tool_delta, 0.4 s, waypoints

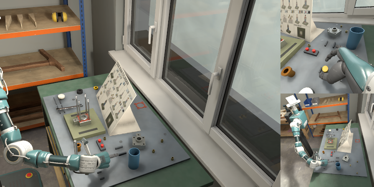R -157 1090 1008, -36 77 53, 87 7 49, 82, tips 20 18 125, 21 75 126, 4 153 102, -10 40 66, -22 39 59. Base. Camera 1920, 3 56 83, 100 -6 0

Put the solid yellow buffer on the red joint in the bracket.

R485502519500501501501t500500500i500500500m500500500r500501499l500500499 B500500500
